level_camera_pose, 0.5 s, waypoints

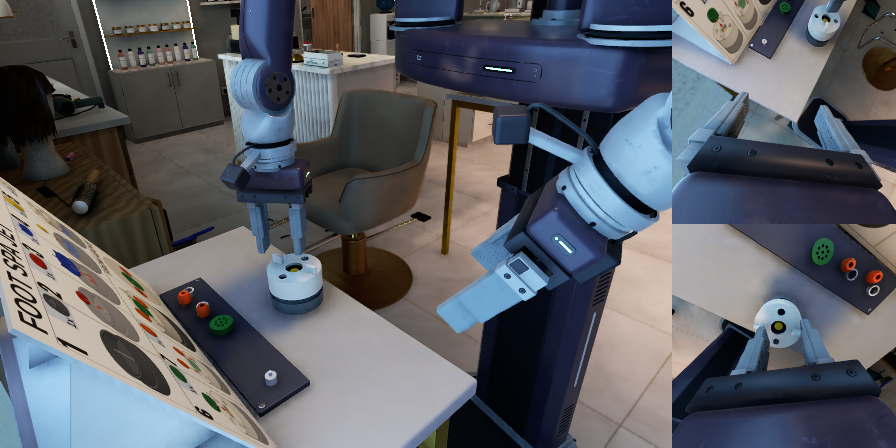R -96 323 568, 0 100 -4, -98 1 19, 45. L 119 248 346, -53 78 33, 52 -1 86, 94. Base. Camera 1281, -2 46 89, 100 5 0
R476581392500600496402501519045 L530562337447578533552499586094 B500500500

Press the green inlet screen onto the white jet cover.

R458587380508590457401504491045
